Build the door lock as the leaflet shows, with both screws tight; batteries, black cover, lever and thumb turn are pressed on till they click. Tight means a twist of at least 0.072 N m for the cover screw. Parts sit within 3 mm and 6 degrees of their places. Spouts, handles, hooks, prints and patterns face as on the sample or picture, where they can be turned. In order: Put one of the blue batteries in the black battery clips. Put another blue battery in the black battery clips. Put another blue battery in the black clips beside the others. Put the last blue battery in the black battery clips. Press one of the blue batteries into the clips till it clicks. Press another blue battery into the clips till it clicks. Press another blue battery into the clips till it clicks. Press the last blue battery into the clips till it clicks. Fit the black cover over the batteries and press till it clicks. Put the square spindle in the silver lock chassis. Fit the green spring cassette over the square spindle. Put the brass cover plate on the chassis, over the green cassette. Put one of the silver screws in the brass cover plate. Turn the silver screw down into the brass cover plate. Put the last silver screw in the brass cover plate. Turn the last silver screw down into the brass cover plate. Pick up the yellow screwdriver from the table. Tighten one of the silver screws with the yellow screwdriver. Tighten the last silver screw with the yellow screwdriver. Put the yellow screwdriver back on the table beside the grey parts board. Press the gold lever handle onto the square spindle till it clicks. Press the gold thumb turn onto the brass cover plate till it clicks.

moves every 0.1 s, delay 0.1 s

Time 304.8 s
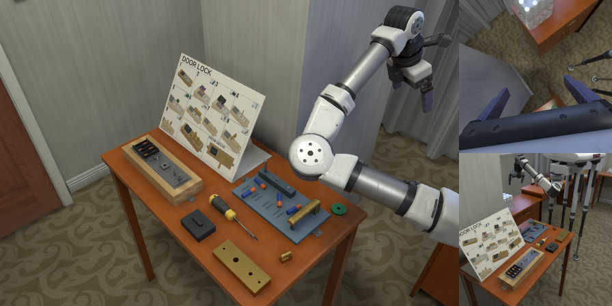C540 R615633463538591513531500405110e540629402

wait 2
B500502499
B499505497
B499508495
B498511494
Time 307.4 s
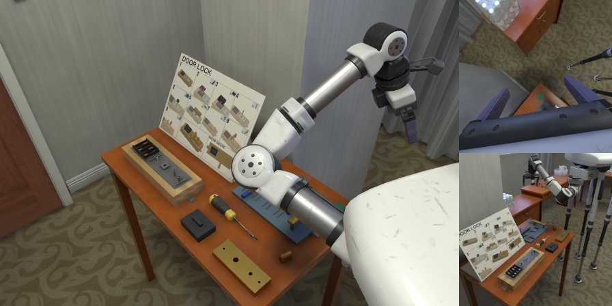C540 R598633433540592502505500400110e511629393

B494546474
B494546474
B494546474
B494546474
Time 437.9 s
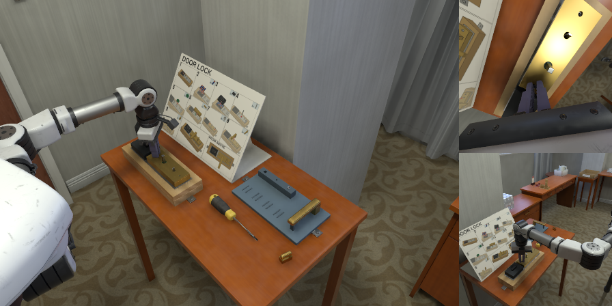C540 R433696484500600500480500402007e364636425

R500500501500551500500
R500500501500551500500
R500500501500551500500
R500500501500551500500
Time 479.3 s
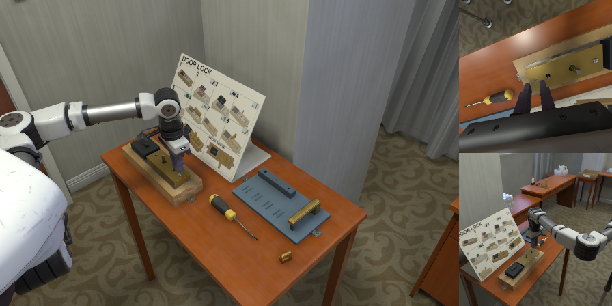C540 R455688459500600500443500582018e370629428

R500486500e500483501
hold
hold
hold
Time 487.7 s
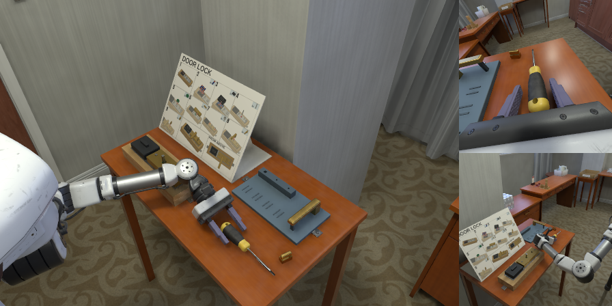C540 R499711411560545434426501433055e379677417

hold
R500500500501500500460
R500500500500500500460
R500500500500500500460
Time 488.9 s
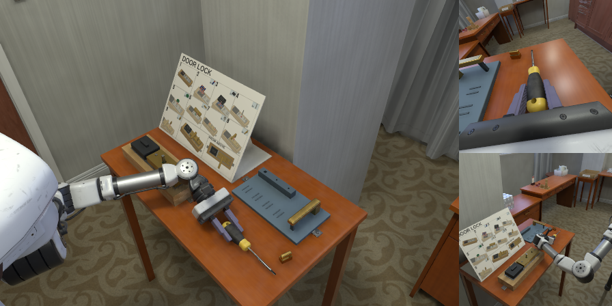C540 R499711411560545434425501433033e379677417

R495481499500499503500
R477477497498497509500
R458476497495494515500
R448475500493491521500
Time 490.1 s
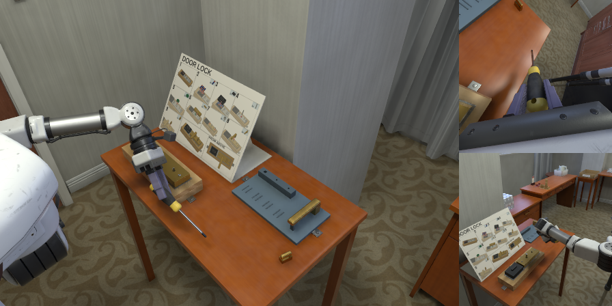C540 R450679425534576444496442419033e350624415

R468469549500475533500
R473470553502474532500
R479471556504474531500e531470510
R487474559505474529500e537482515
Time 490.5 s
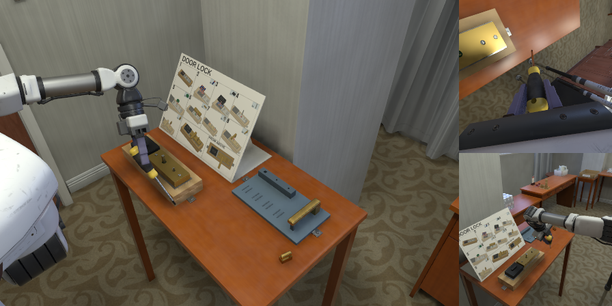C540 R435665445513586451552452430033e358600415

R493477561506476526500
R501480559507479523500
R507484554507482519500
R508490543506486514500
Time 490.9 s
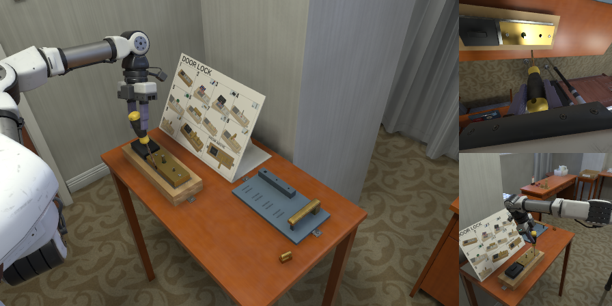C540 R431655469494591458587484454033e377593423

R507494530504491509500
R504497516502496505500
hold
hold
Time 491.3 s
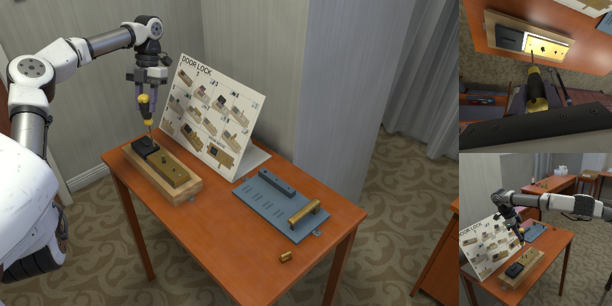C540 R433652483486591461594500467033e391595429

hold
R500507501501501500500
R501513501
R501513501
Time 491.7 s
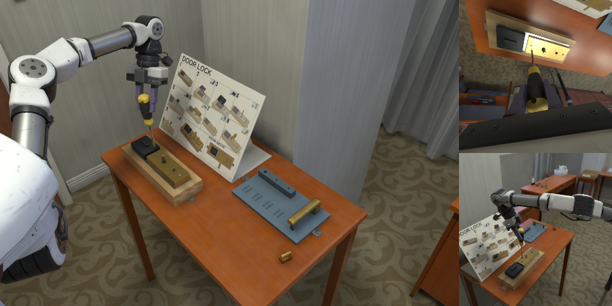C540 R433653483486592462594501466033e391595429

R500510500
R500508500
R500507500
hold
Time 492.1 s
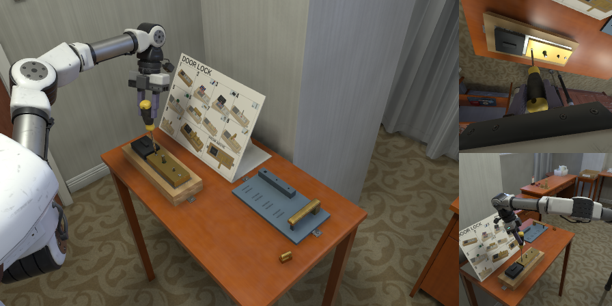C540 R433658483486592462594501466033e391597430

hold
R499505500501506500500
R499505500501513500500
R499504500500521500500
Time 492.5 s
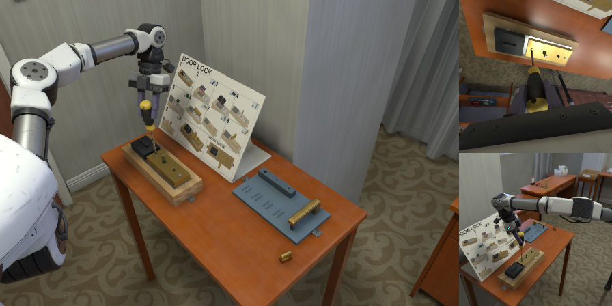C540 R433658483485592463593501463033e391597430

R499504501500527500500
R499504501500530500500
R499504501500532500500
R499504501500534500500
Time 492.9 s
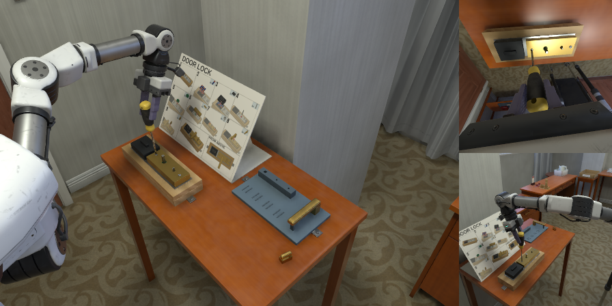C540 R433658483473592471574501433032e392596430

R499504501500534500500
R499505501500534500500e493490494
R499505501500534500500
R499505501500534500500
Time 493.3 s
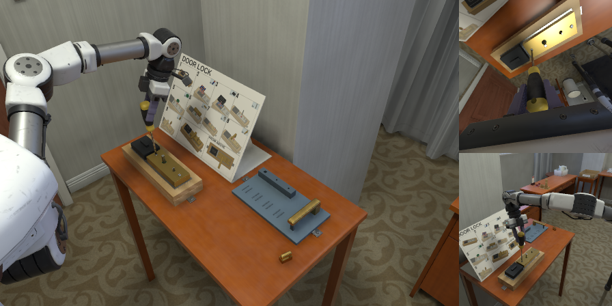C540 R433658483463592487535501406032e390593428

R499505501500534500500e481504497
R500505501500535500500e479507498
R500505502499535501500e478510498
R500505502499535500500e476512497
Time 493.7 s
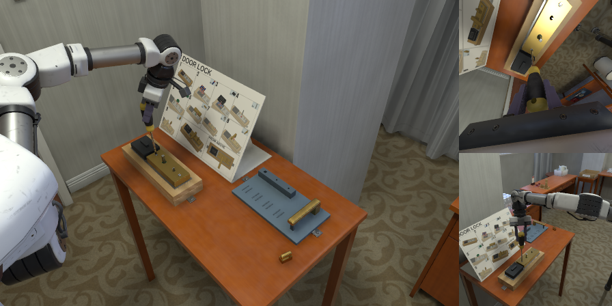C540 R433657483461592506488501401032e384592426

R500505501500535500500e475508494
R500506501500535500500e476506493
R500506501499533500500e476515496
R501506501499526501500e479517497
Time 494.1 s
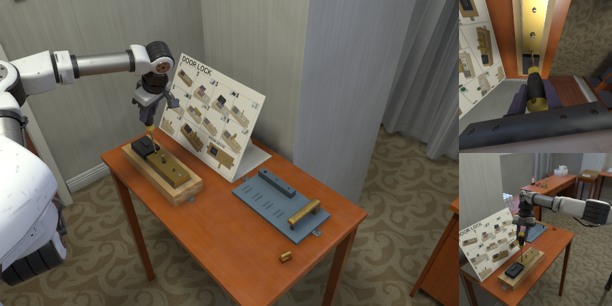C540 R433657484468592523445502417032e374595423

R501506501500520501500
R500506501500513500500
hold
hold
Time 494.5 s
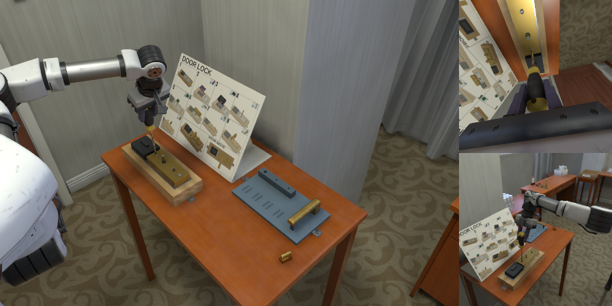C540 R433657484474592530426502433032e369599422

hold
R500501501500499501500
R500496501500494500500
R501487500500490500500
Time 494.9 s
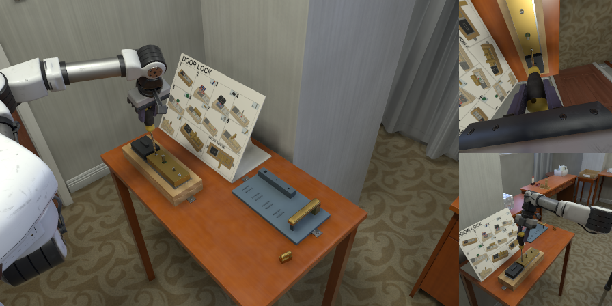C540 R433657484474592530427501432032e369598422

R503480498500487500500
R507479492500479500500
R510482487500469500500
R514487482500463501500
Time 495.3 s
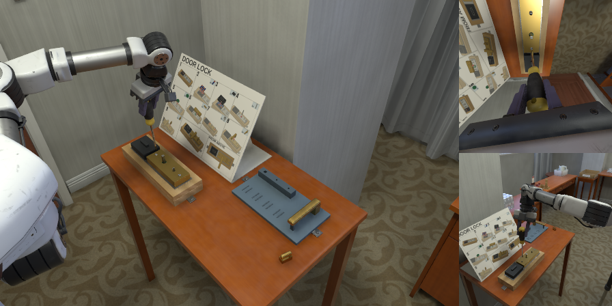C540 R435649482467592521448501415032e374595423

R516493480500460501500
R517497479500459500500
R517499479500459500500
R517500479500459500500
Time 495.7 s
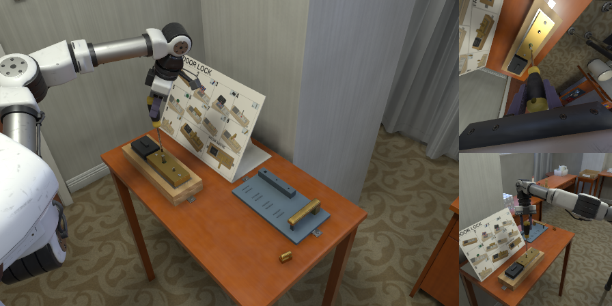C540 R442647473460592499505501400032e386593427

R518500478501458500500
R517501478501458500500
R517502479500459500500
R515504482500461500500
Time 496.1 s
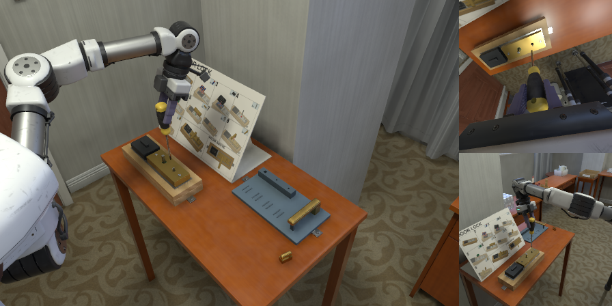C540 R450647464468592476562501422032e392594429

R513507485500463500500
R508510490500470500500
R504510495500480500500
R501506499500490500500
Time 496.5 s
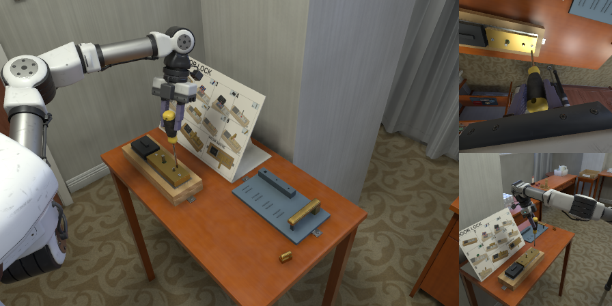C540 R455651458483592464592501461032e390595429

hold
R500500500500499500500
R500500500
hold
